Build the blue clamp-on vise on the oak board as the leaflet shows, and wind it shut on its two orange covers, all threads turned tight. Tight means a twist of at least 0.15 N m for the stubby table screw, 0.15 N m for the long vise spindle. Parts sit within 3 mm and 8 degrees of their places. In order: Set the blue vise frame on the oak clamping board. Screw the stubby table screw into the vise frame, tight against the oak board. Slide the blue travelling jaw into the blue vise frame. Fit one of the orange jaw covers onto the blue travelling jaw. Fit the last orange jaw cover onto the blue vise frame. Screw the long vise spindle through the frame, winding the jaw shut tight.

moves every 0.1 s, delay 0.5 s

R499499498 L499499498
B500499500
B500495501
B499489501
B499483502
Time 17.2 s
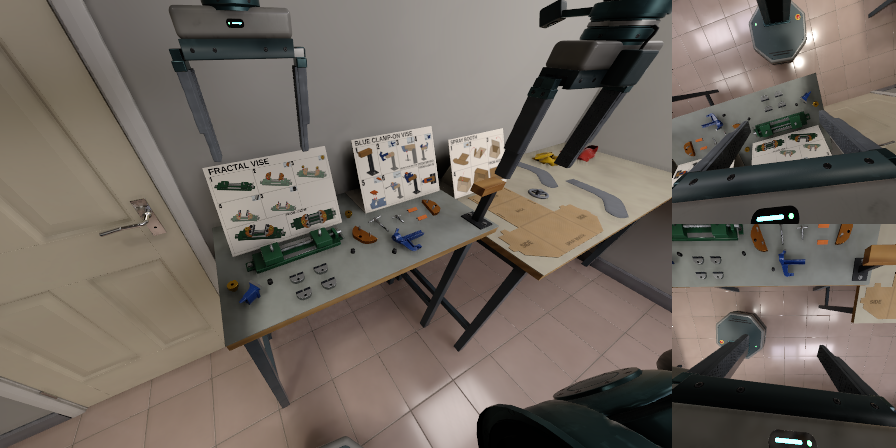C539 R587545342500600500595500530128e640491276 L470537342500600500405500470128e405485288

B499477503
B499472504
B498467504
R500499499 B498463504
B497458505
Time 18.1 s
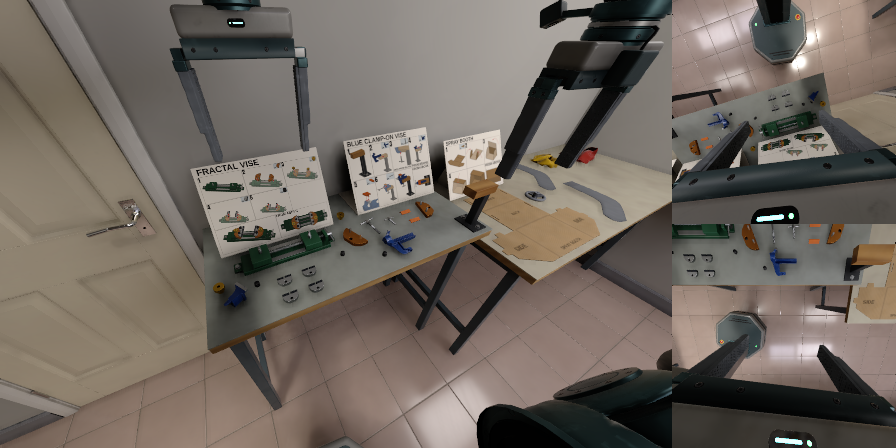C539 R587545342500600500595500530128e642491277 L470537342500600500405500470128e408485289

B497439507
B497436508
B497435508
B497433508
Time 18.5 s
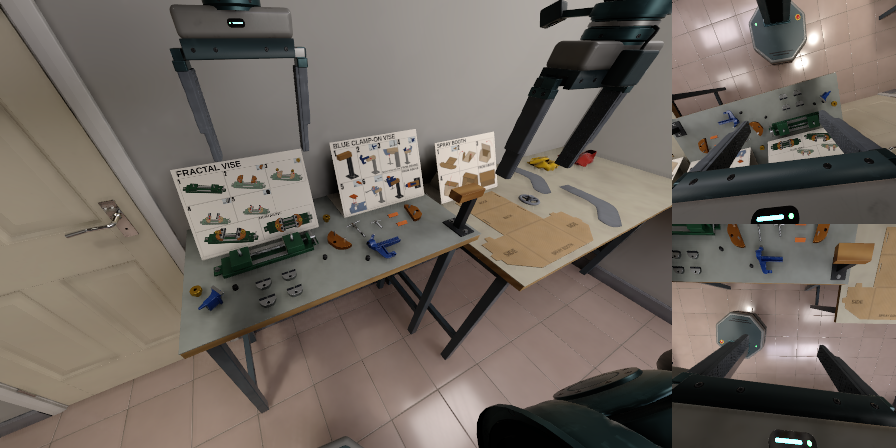C539 R587544342500600500595500530128e643491278 L470537342500600500405500470128e409485289

B496432508
B496431509
B496431509
B497430509
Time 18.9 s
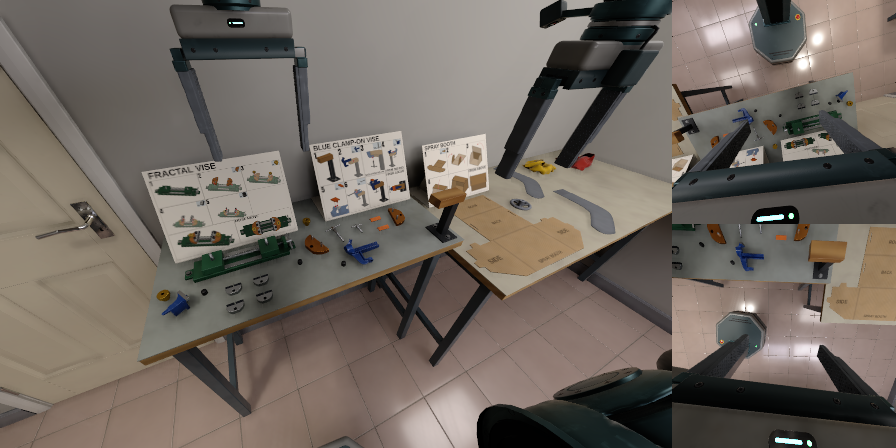C539 R587544342500600500595500530128e643491278 L470537342500600500405500470128e409485289

B497431508
B497433508
B496434508
B496436508
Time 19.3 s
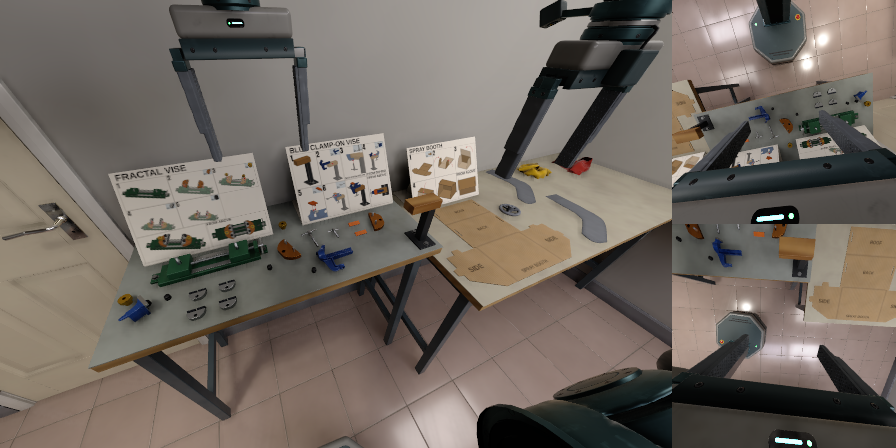C539 R587545342500600500595500530128e643491278 L470537342500600500405500470128e409485289

B497438508
B497441507
B497444507
B497448507
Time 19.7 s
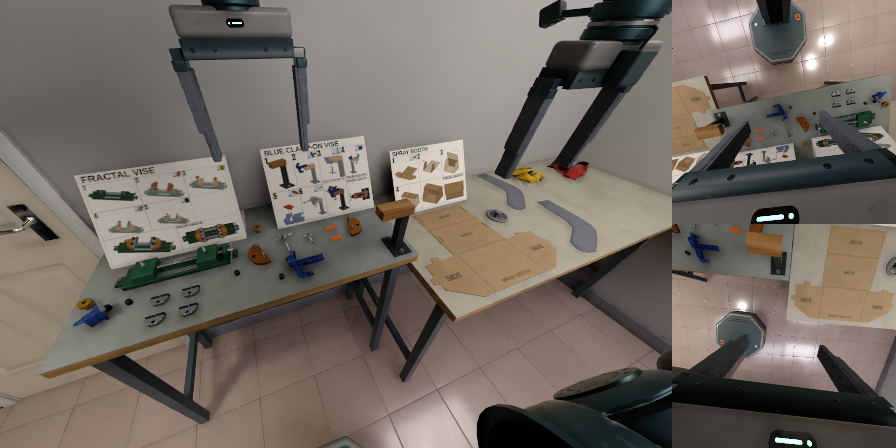C539 R587545342500600500595500530128e642491278 L470537342500600500405500470128e408485289

B498452506
B498456505
B498461505
B498466505
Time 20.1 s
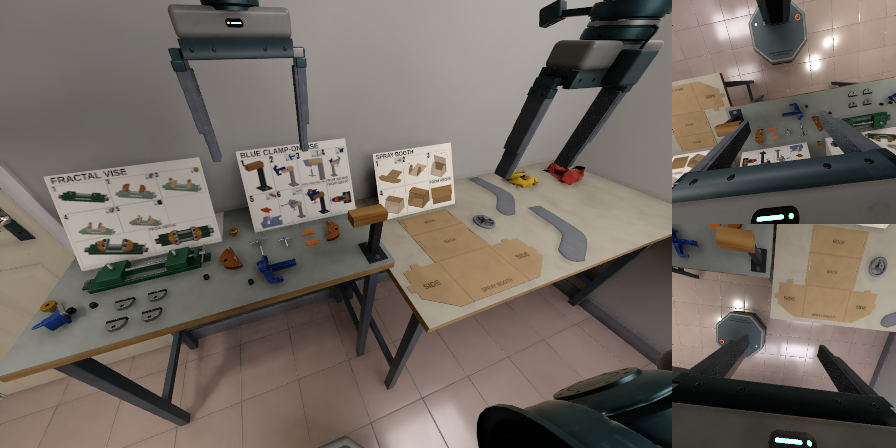C539 R587544342500600500595500530128e642491278 L470537342500600500405500470128e407486289

B498471504
B498476503
B499481502
B500487501
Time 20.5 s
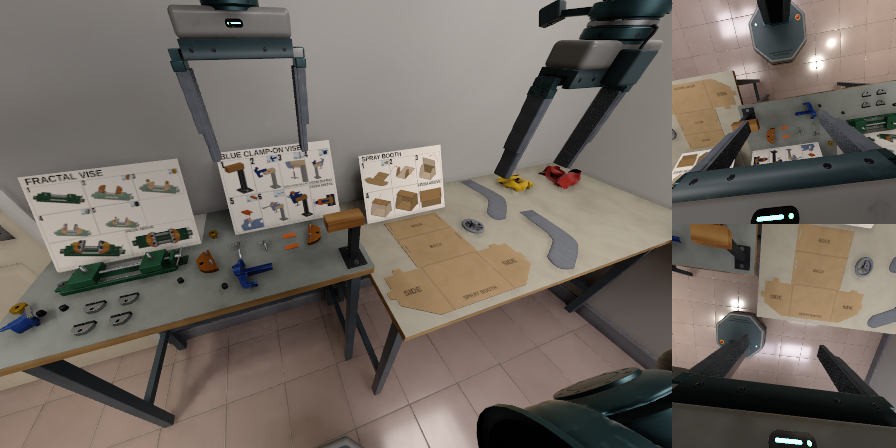C539 R587545342500600500595500530128e641491277 L470537342500600500405500470128e406485288

B500492501
hold
hold
hold
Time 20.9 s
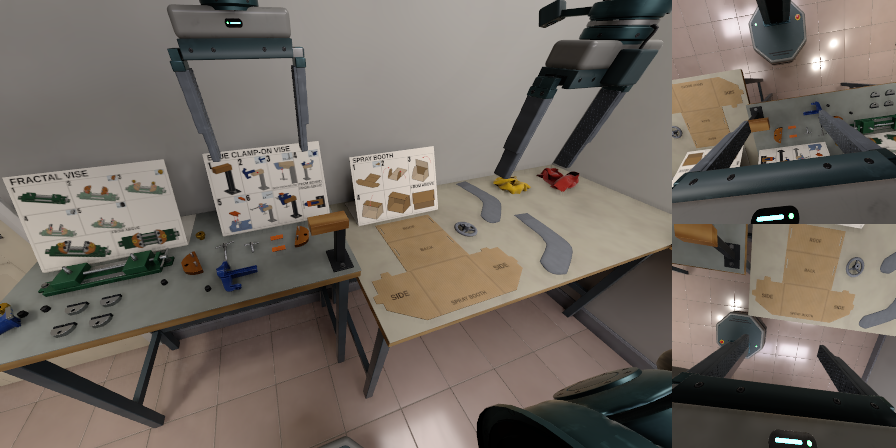C539 R587545342500600500595500530128e640491277 L470537342500600500405500470128e405485288

hold
hold
hold
hold
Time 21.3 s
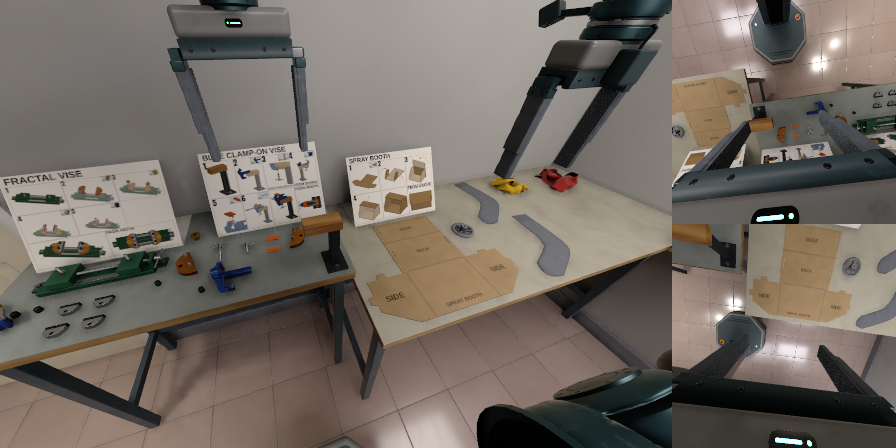C539 R587545342500600500595500530128e639491276 L470537342500600500405500470128e405485288

hold
hold
R499499498
R500500498500501500500
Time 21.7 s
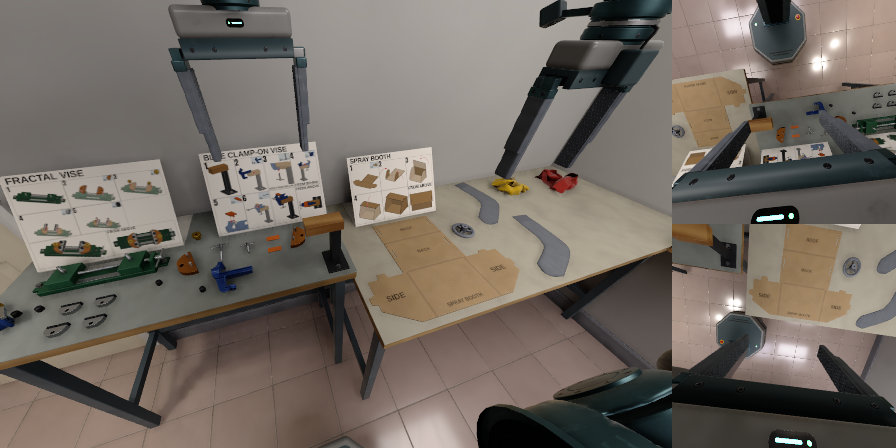C539 R587544342500600500595500530128e640491277 L470537342500600500405500470128e406485289

R502501498500502501500
R504502498500504501500
R506504498500506502500
R508506497500508503500
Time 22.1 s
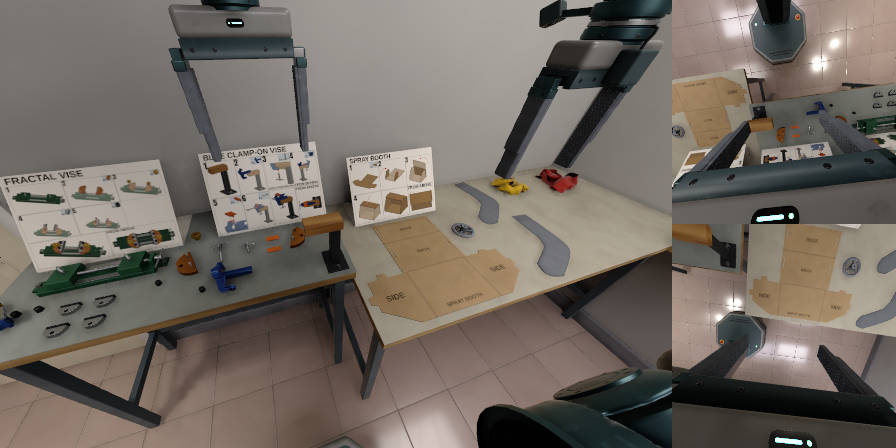C539 R587544342500600500595500530128e640491276 L470537342500600500405500470128e405485288

R510508497500510504500
R512510496500512504500
R513513496499514505500
R513516497499515505500
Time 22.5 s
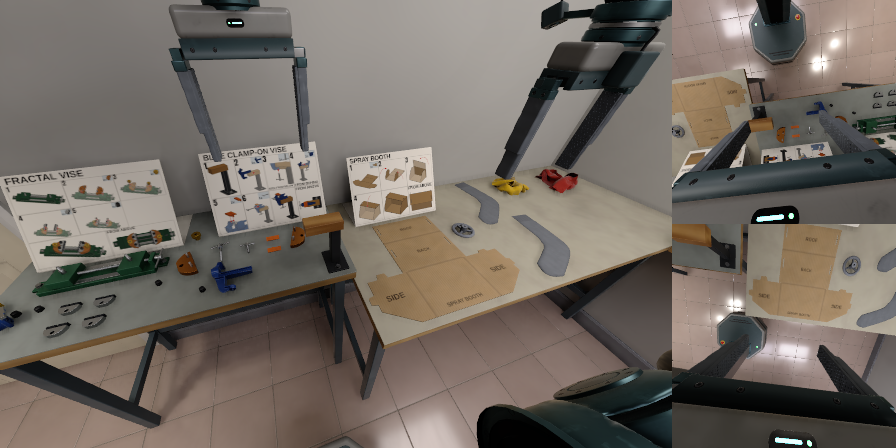C539 R588545342499600500596501527128e641492276 L470537342500600500405500470128e405485288

R512519497498516506500e517529497
R511522497498517506500e518533498
R510524498497518507500e519537499
R508527498496519508500e518539500
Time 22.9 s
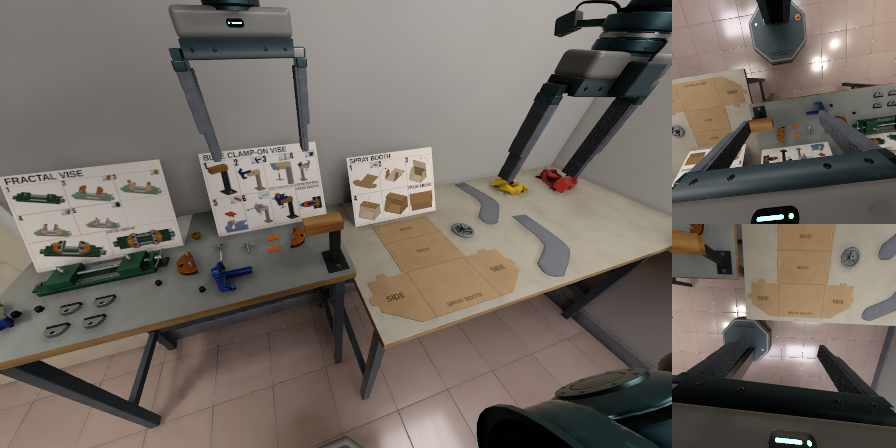C539 R592548342494600500599505516128e645498274 L470537342500600500405500470128e405485289

R504529499495520508500e517541502
R500532500494520508500e515543506
R495533502494520508500e513545509
R491534503493519508500e511548513
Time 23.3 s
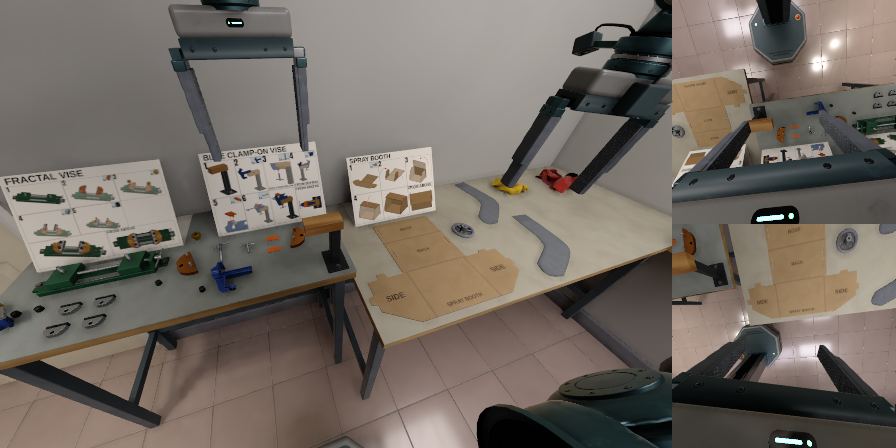C539 R596555341487599500599513497128e651508272 L470537342500600500405500470128e405485289

R486534504492518508500e508548517
R480534505491517507500e505549522
R474534506490517507500e501548527
R468533507490516506500e497546532
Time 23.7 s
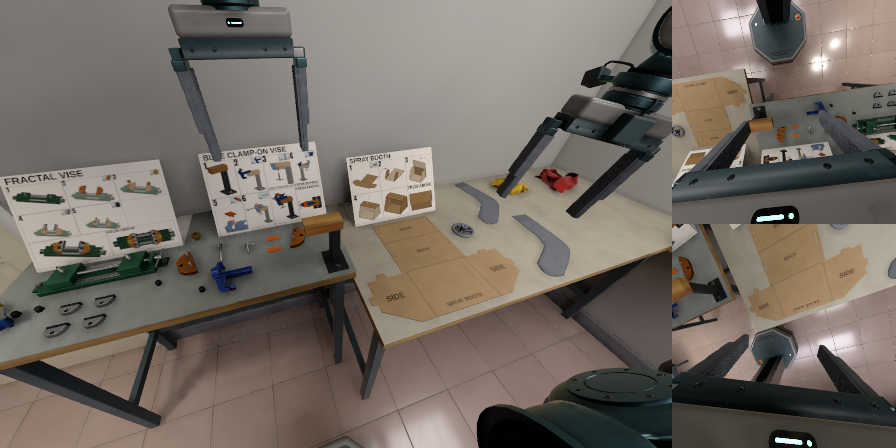C539 R597565341477597498594521474128e656523273 L470537342500600500405500470128e405485289

R463530507489515505500e494545535
R459527508490514503500e489542539
R455524508490513502500e486538542 Le502501502
R452521508490511501500e483532545
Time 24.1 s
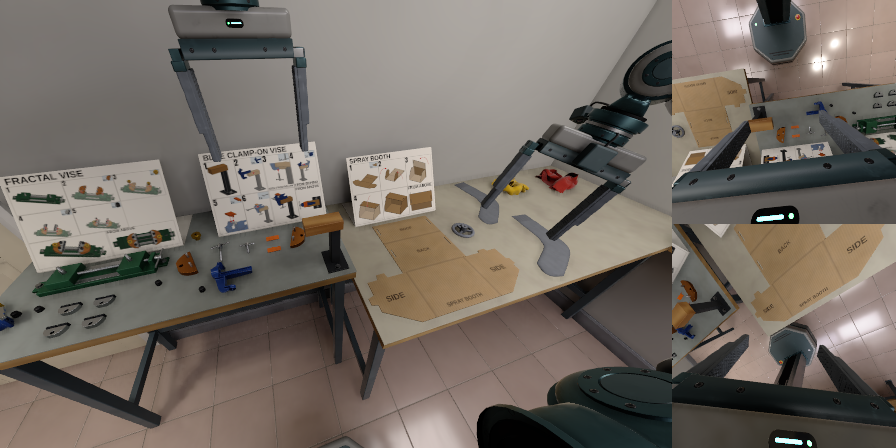C539 R593577343468594495584526453128e659538279 L470537342500600500405500470128e405486289

R449518507490510500500e478527547
R446515506491510498500e474520550
R446512505492510496500e472515548
R447508504493509495500e471508547
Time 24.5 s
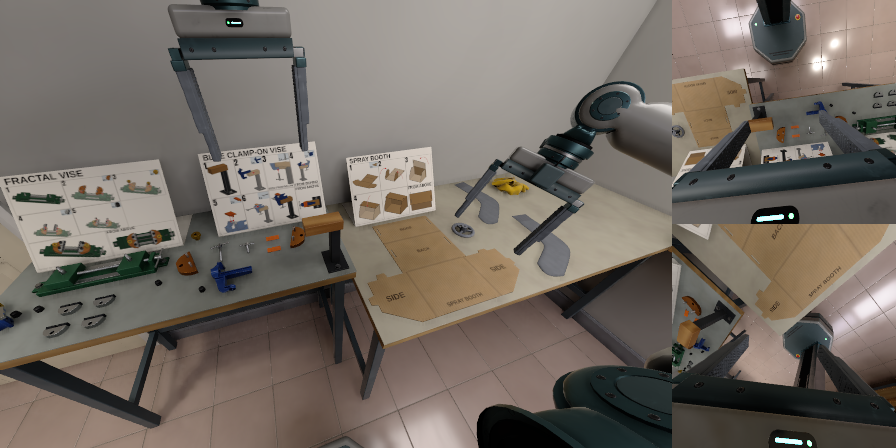C539 R581587346461592490573523436128e656551290 L470537342500600500405500470128e405485288

R448505503495508494500e467502547
R451503501496508493500e467496544
R453501500497508491500e464491544
R456500499498508491500e465486540
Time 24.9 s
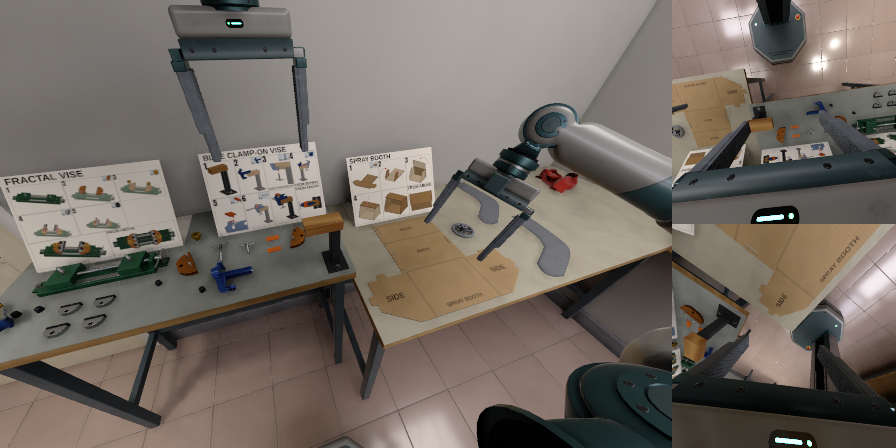C539 R565594349460590484565515425128e648559305 L470537342500600500405500470128e405485288

R459498499500508490500e465482538
R463497499501508490500e465479534 Le502502502
R467496498502507489500e465476531
R471496498503507490500e466475527
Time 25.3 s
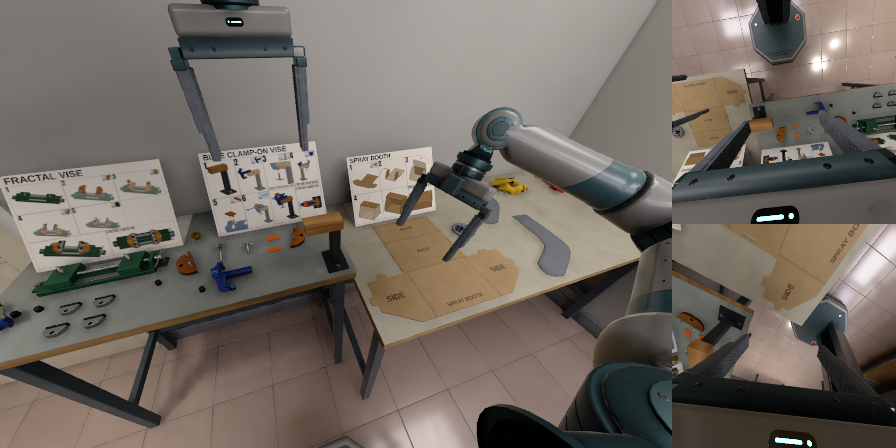C539 R548596350466592481558505419128e638559320 L470537341500600500405500470128e405485288

R474495498503507490500e467474524
R478495499504508490500e470474520
R481495499505508491500e471474517
R484495500505507491500e474474514
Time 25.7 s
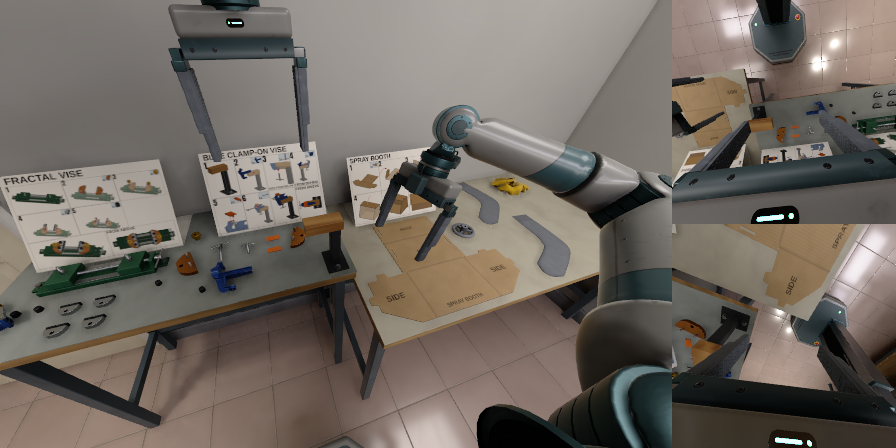C539 R535596350475595483550498414128e626552332 L470537341500600500405500470128e406485288

R486495499505506492500e475475512
R489495500505506493500e478476509
R491495500505506494500e481480507
R493496500504505495500e484482505
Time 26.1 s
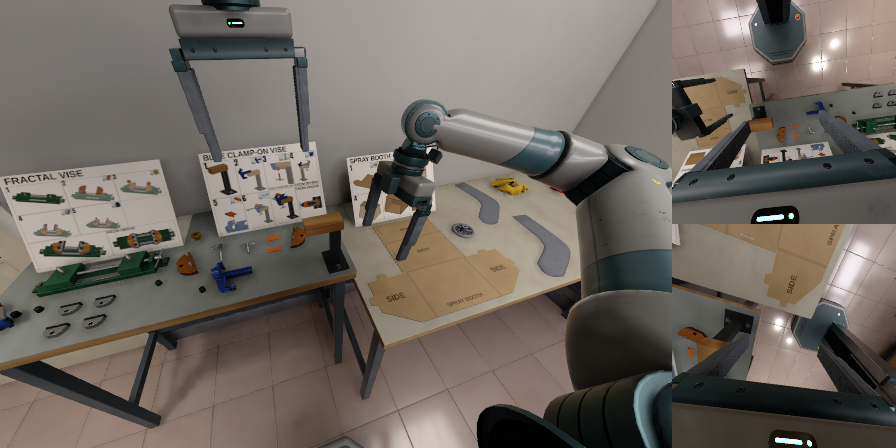C539 R527595350486598488542495410128e616543339 L470537341500600500405500470128e406485288

R495496500504504496500
R496496500503503496500
R497497499
R497498499502501498500
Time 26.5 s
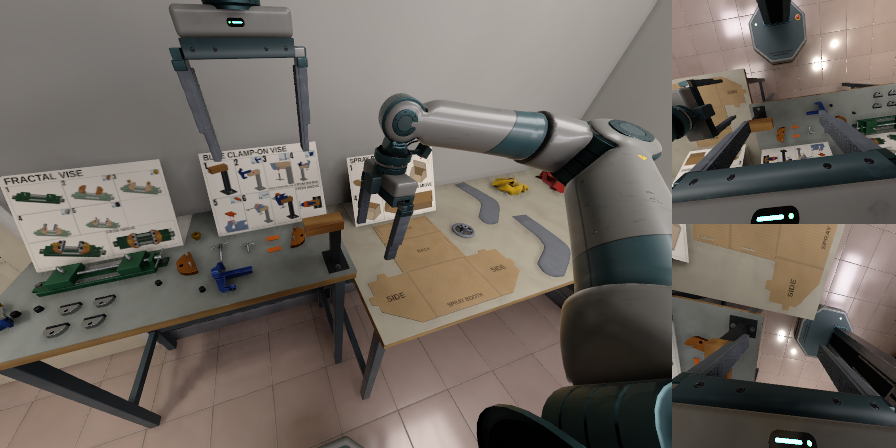C539 R523593350494600495535497406128e609535342 L470537341500600500405500470128e406485288

R498499499501501499500
hold
hold
hold
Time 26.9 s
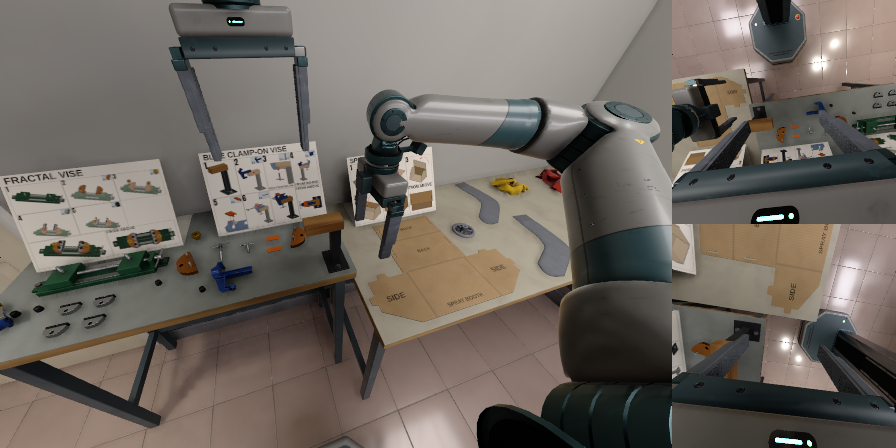C539 R521592351499600499531499405128e606531343 L470537341500600500405500470128e406485288

hold
R499498498
R499498497
hold
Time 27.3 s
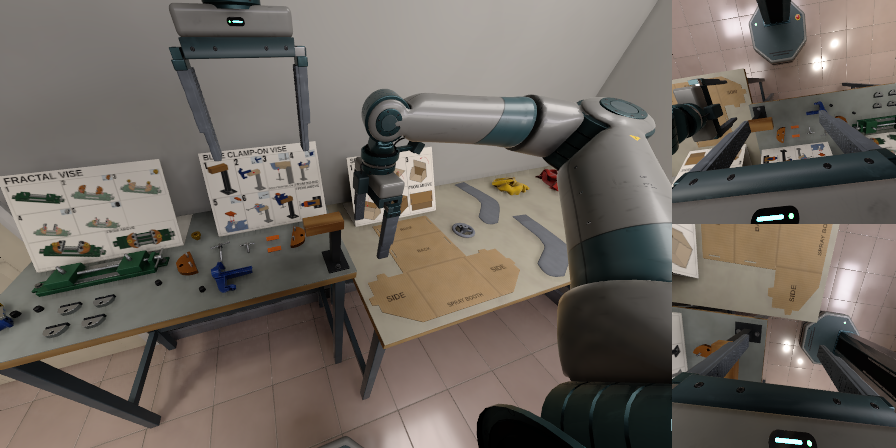C539 R521592351500600500530500404128e605531343 L471537341500600500405500470128e406485288

R499498497
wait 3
R493493505497500510475 L491507497501496499500
R486485512494500520460e523513490 L480516495502491497500
R479474524493500524460e521512491 L465530493502484495500
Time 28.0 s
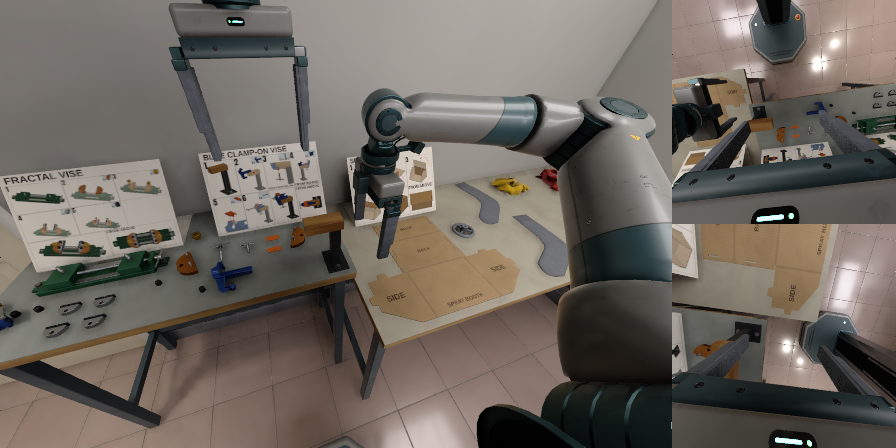C539 R521592350500600500530500404128e605530343 L470537341500600500405500470128e406485288

R474466534494500521464e505504498 L455541493503478493497
R468464540e482495509 L449550495503474491500
R463466542499500505482 L447555499503472489496
R458476538502500496500 L450559503502471488500
R454487533504500489500 L454561507501471488500e449538481
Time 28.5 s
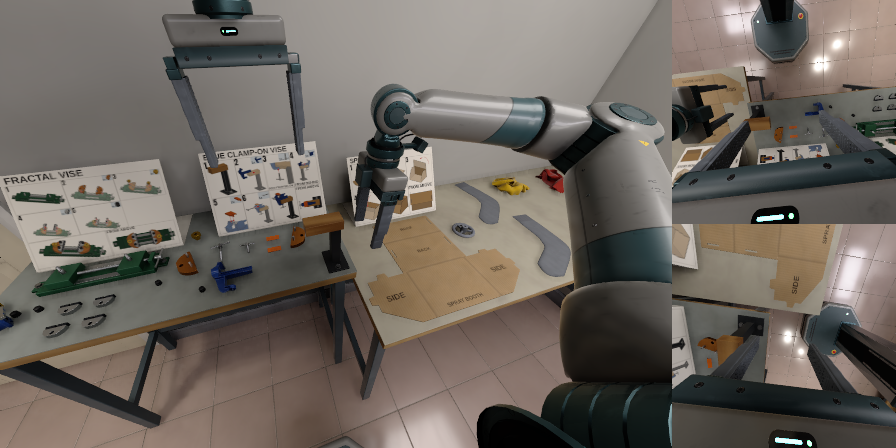C539 R517588354484599495530499404081e610533341 L465541341502600502408503462128e399487286

R454502523506500483500 L459562511501471488500
R457512513507500481500 L462562513500470488497
R466517504507500483500 L464564515500470487500
R476515499505500488500 L465564516499470486500e468544488
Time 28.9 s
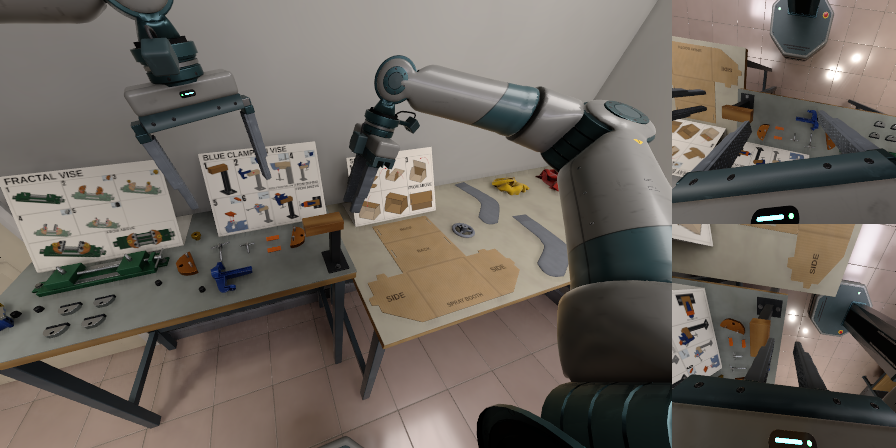C539 R507578368475596491530499405036e601530345 L449559340512599507424514436124e378497278

R487509498503500493500 L466565516498470486500
R495504499502500497500 L466564516497470485500
R500501499 L465564514496469484500
L462562511495470484500e476548484
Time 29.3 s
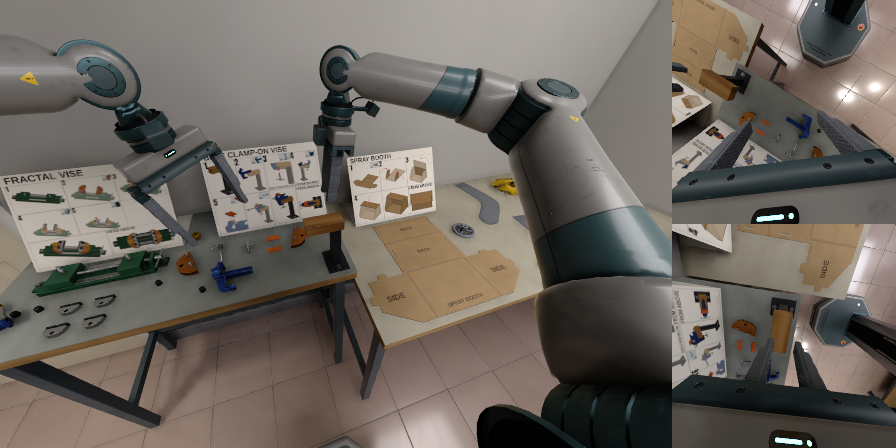C539 R493580374494600497530499405036e578524351 L436580345523597513453523415121e364510272

L461558506495471484500e478544481
L463550501495474485500e481538480
L470538498496480488500
L479525497497486492500
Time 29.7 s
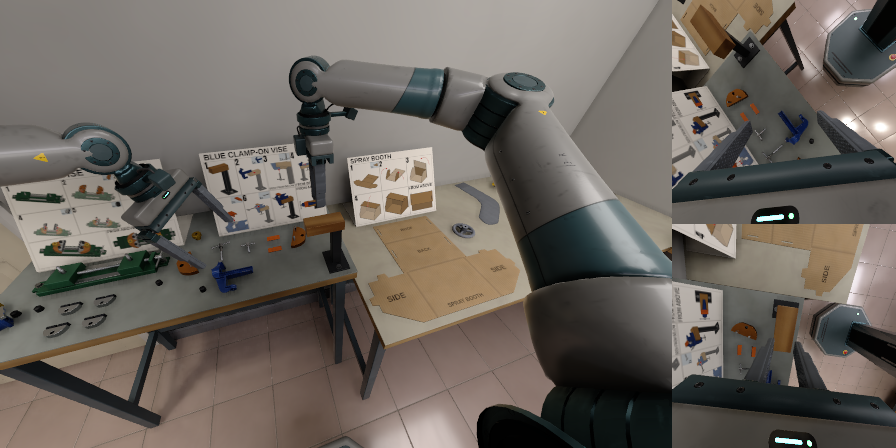C539 R489583374500600500530500405036e571523352 L425601350533592520489525404121e355525268

L488514498498492496500
L495507499499496498500
L498503499
hold
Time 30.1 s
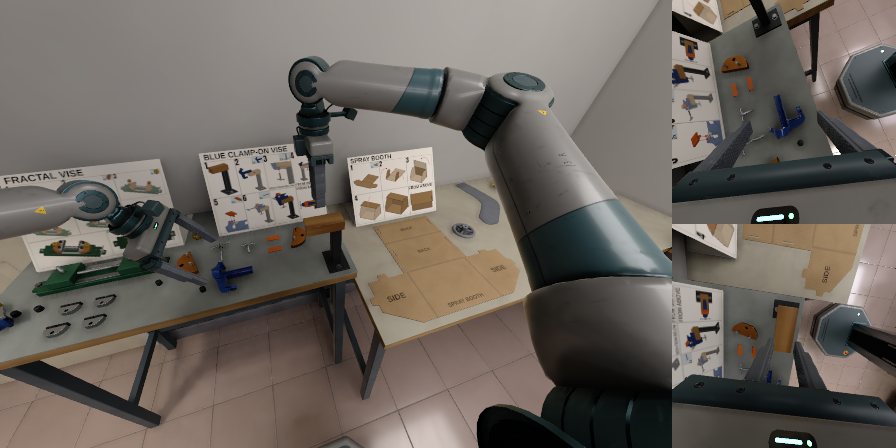C539 R489583374500600500530500405036e572523352 L413619352542587526522518404121e348538261

hold
hold
hold
hold
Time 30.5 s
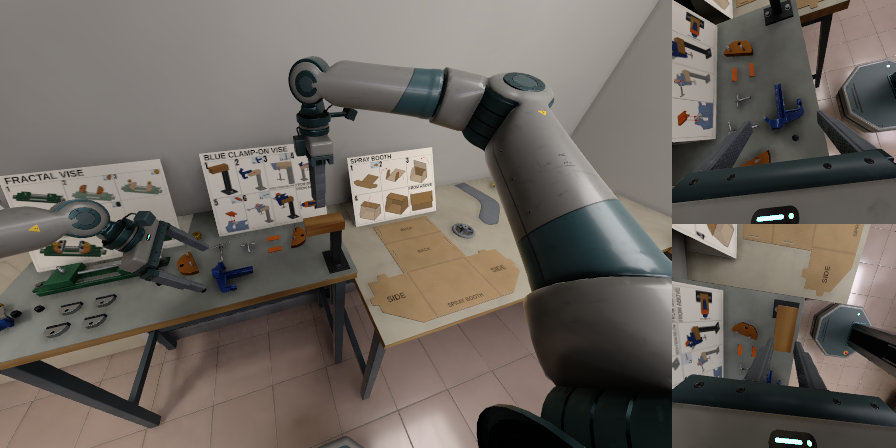C539 R489583374500600500530500405036e571524352 L409623352544586527530515406121e346541258

hold
R503499500 L502498499
hold
hold
L502498499
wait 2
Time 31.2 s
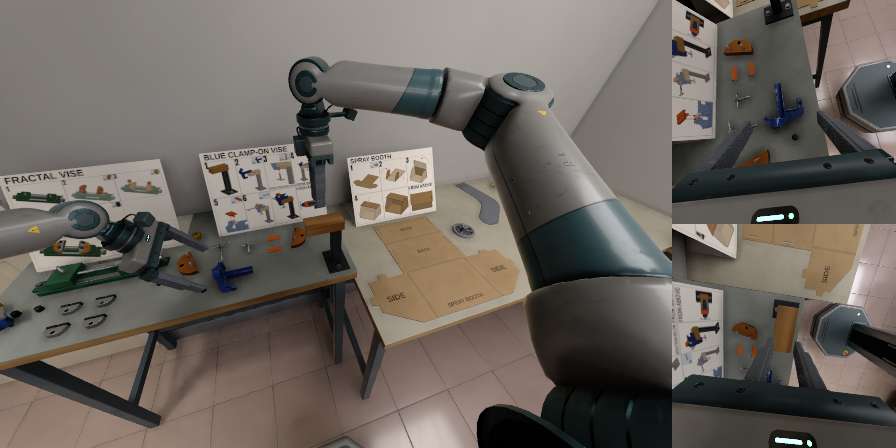C539 R489583374500600500530500405036e571523352 L409624352544586527530515406121e346541258

L506508502
L512517506
L517528509
L520533511
L520534510
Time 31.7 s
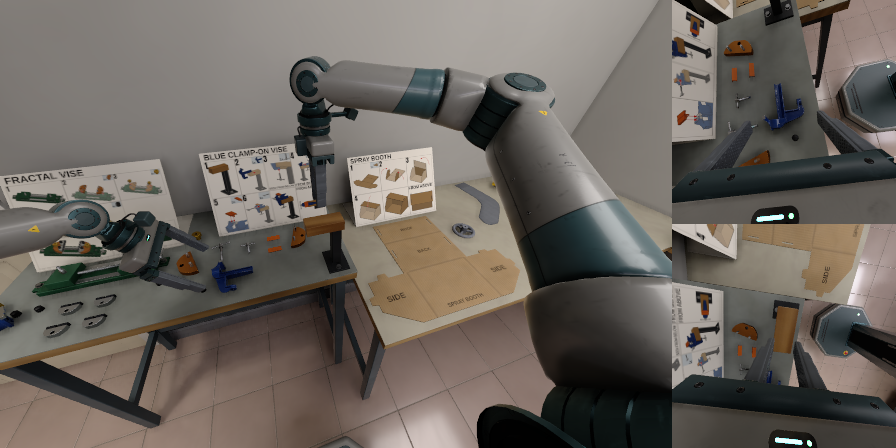C539 R490583374500600500530500405036e572524352 L409623352544586527530515406121e346541258

L518530509
L513522507e510511518
L509514504e507506512
hold
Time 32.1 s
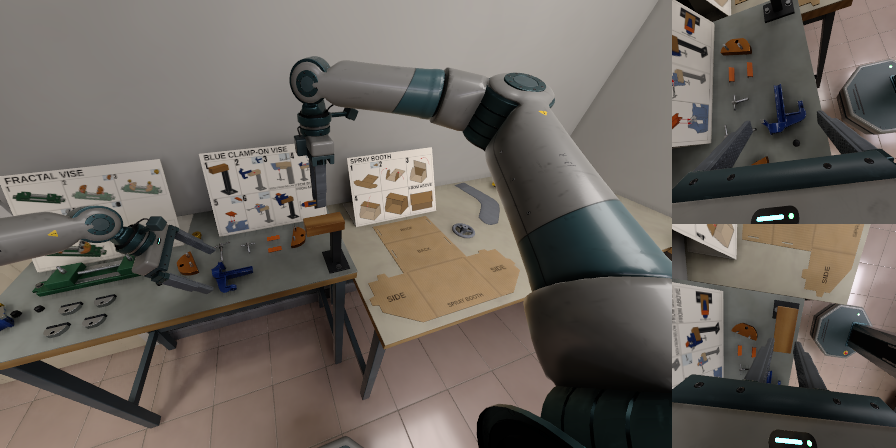C539 R490583374500600500530500405036e572524352 L413631354544586527530515406121e348545264

hold
hold
L501499499500499500460
L501499499500499500460
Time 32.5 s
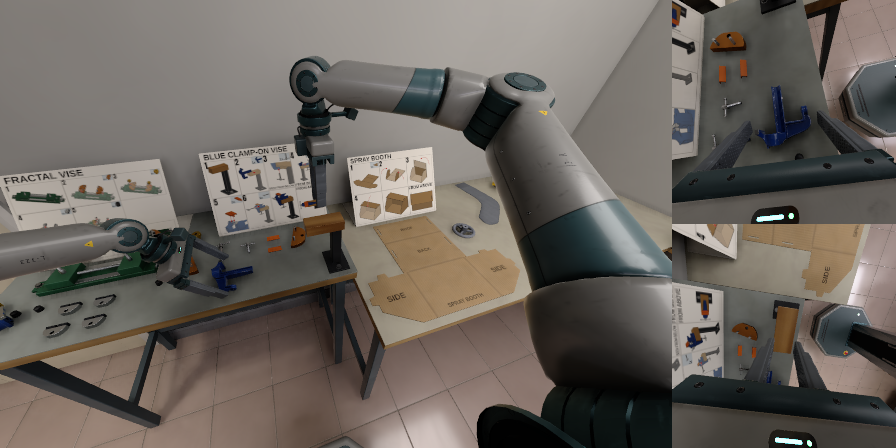C539 R490582374500600500530500405036e572523352 L418639357544586527530515406121e351548269

L501499499500500500460
L501499499500500500490
L501498499500500500490
L500494498500500500490
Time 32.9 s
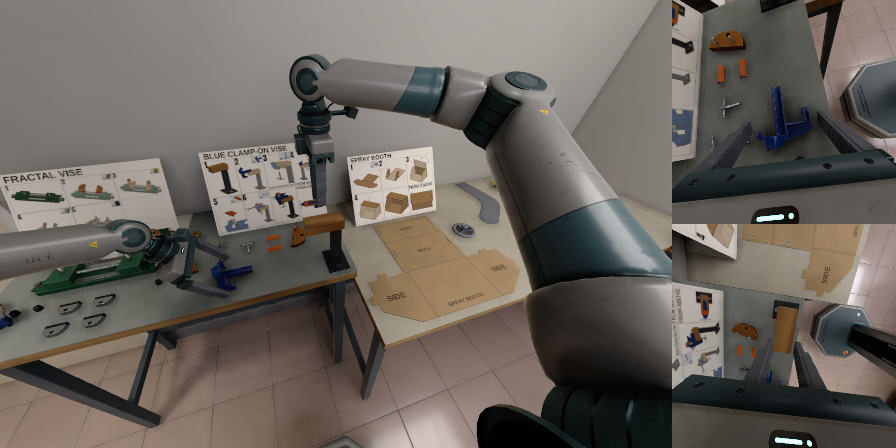C539 R490582374500600500530500405036e572523352 L418639357544586527530515406104e352548270

L498488497
L490474493
L483464488
L481461487
L483468488
L490480492
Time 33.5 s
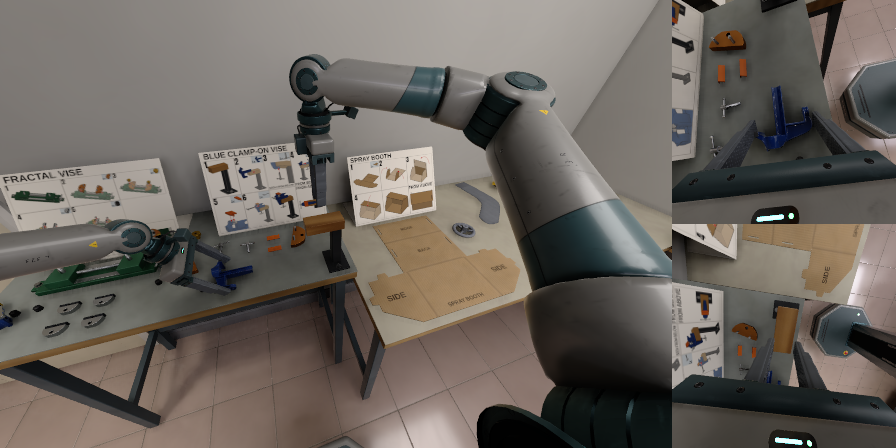C539 R490582374500600500530500405036e572523352 L418639357544586527530514406103e351547269

hold
hold
hold
hold
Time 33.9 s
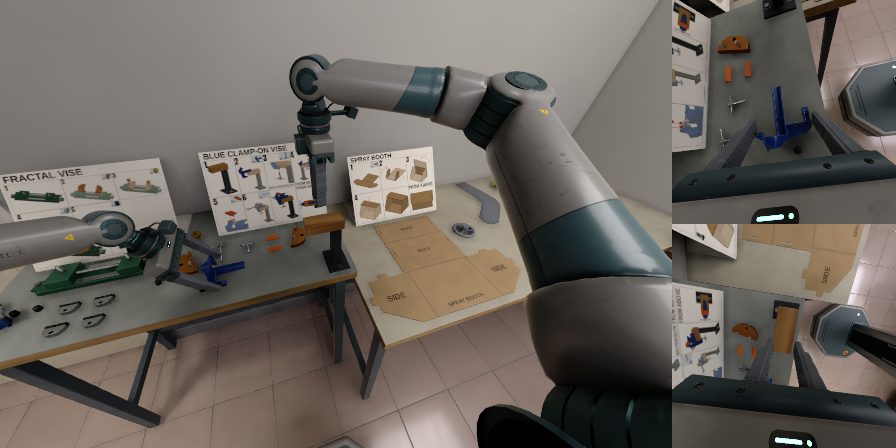C539 R490582374500600500530500405036e572523352 L413629354544586527530515406103e348543262

L501497499
hold
L502497499501500499500
L505496501504500496500
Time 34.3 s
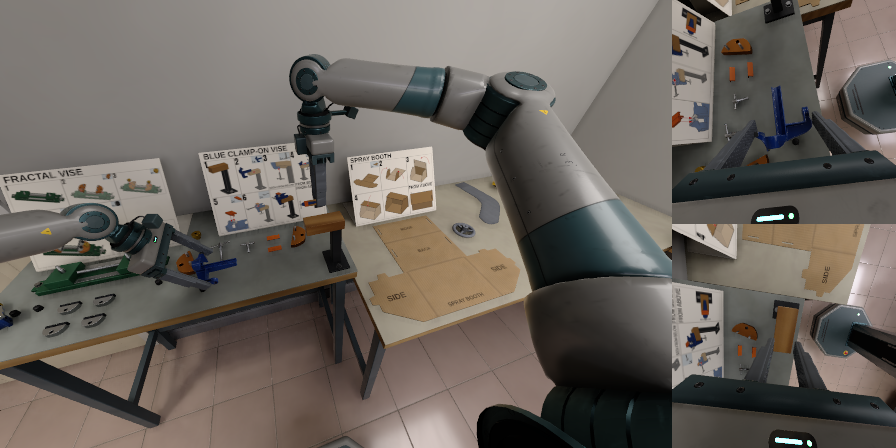C539 R490582374500600500530500405036e572523352 L411626353544586527530514406103e347542260

L511494502508500493500
L519490504515500486500e490521482
L527484506521500481500
L533480507526499477500
L535477508529497476500
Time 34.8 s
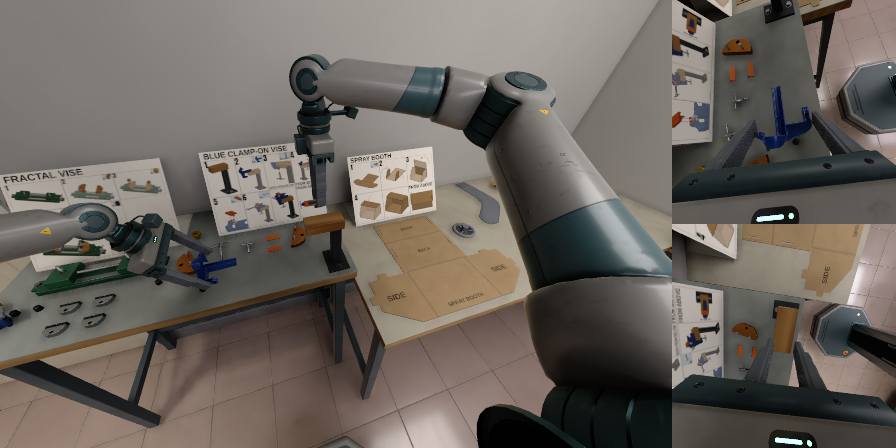C539 R490582374500600500530500405036e572523352 L411626353544585528530515406103e347543260

L537475509532495478500
L539473510533492480500
L542472510534489484500
L544470510533486488500e509537509
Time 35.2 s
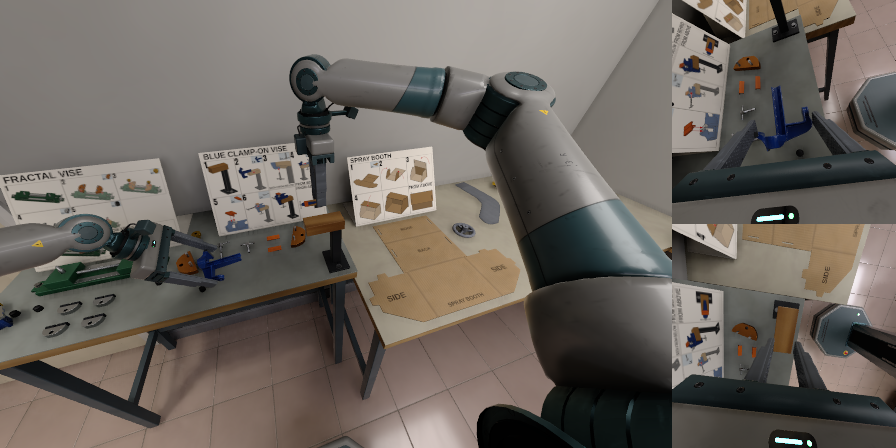C539 R490582374500600500530500405036e572523352 L418623355557572541533525409103e343551252

L545470509531484495500e513514530
L545472508528483501500e517502545
L543475507525483509500e524498556
L542477507522482516500e531498563
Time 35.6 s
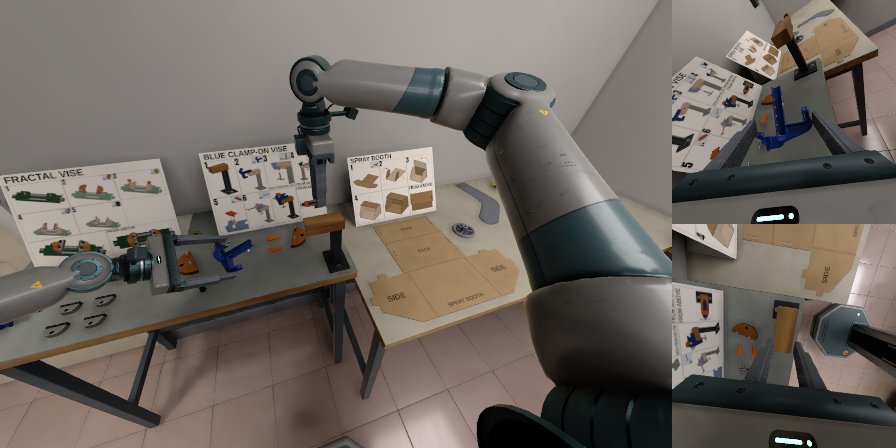C539 R490582374500600500530500405036e572523352 L430616358567537564546546424103e342569245

L541478507520482523500
L539481506517482529500
L536482505515485532500
L533484504512487533500
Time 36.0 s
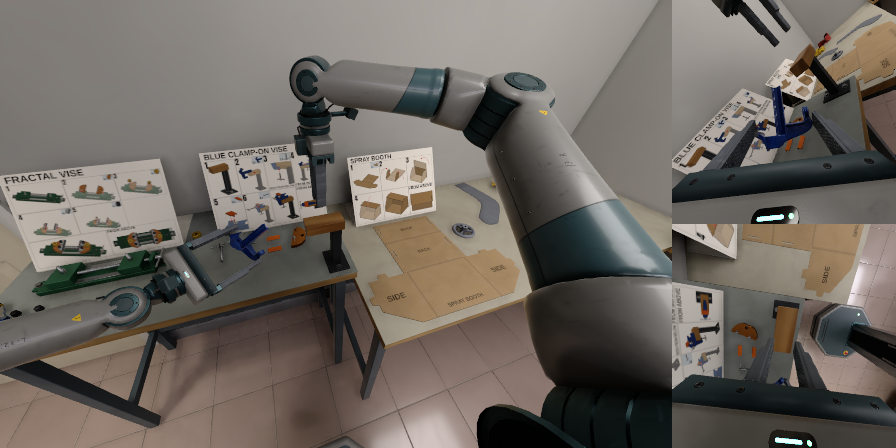C539 R490582374500600500530500405036e572523352 L444607362555508583560565453103e347572257

L529485503511490532500
L525488503509491529500
L520490502507494525500
L514492501505496518500e527483525
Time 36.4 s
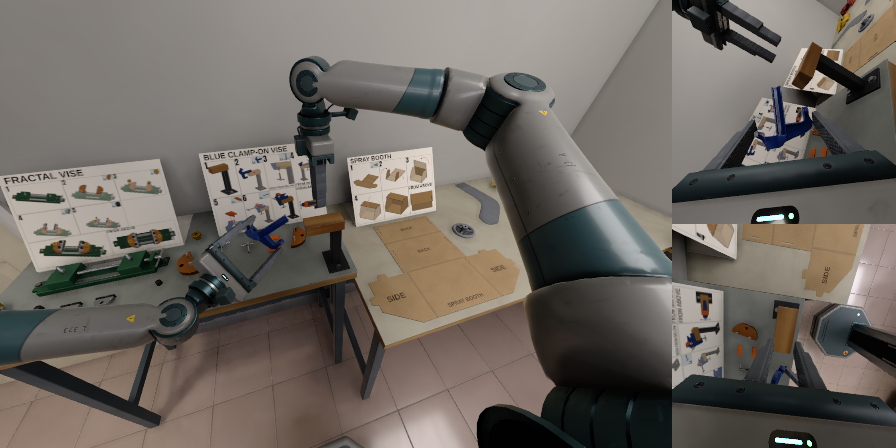C539 R490583374500600500530500405036e572523352 L457601364536500593547586481103e359571279

L509494500503497512500e517488516
R500499498 L505495499502498507500
L503497499
hold
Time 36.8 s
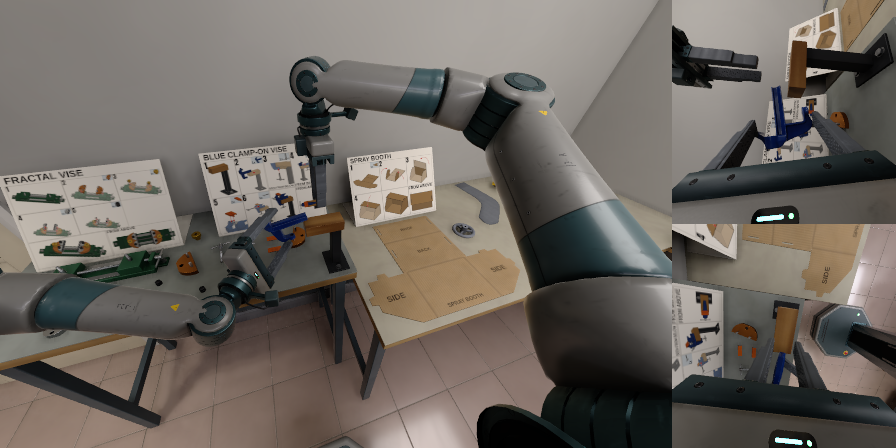C539 R489583374500600500530500405036e571523352 L466597366525500597515599496103e372566294

L501498499501500501500
hold
hold
hold
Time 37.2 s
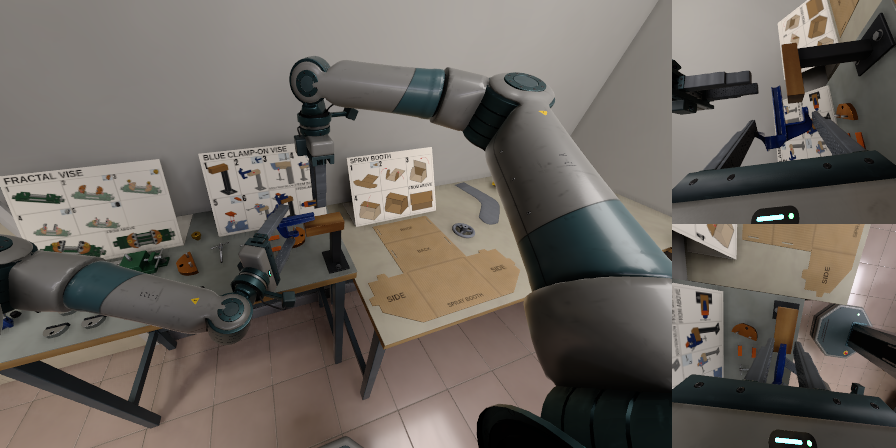C539 R489583374500600500530500405036e571523352 L469595366521501598501600499103e377563298

hold
hold
L499498498
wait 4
L502500500
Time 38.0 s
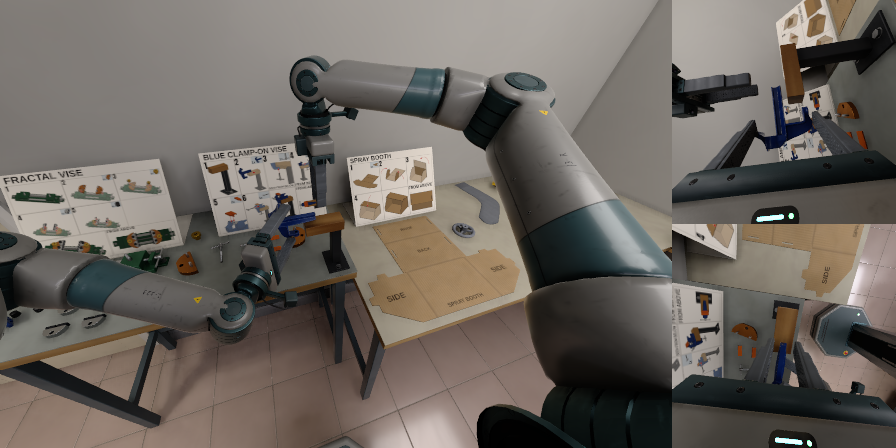C539 R490582374500600500530500405036e572523352 L469595366521500598500600500103e377562298

L505501501
L510503502
L515504504500500500500
L519504505
L520502505
L519500504
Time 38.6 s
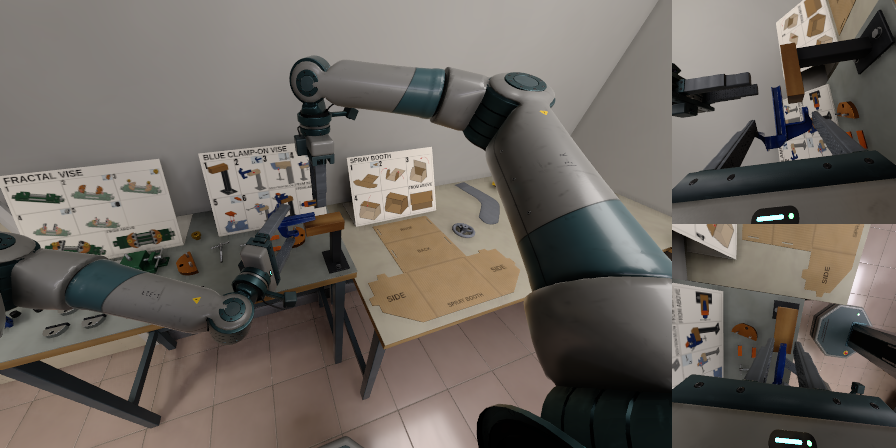C539 R490582374500600500530500405036e572523352 L469595366521500598500600500103e377563299

L518499505
L513499503
L507500501
L503500499
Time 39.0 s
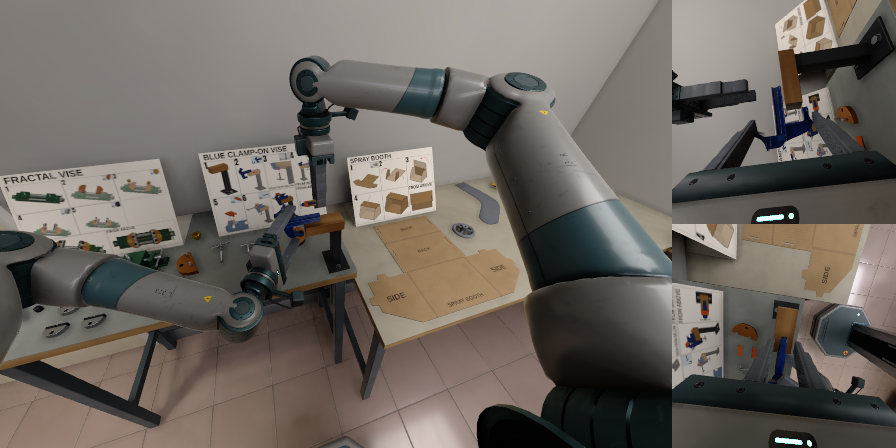C539 R490582374500600500530500405036e572523352 L474597368520501598500600499103e382565302

hold
hold
hold
R500503499
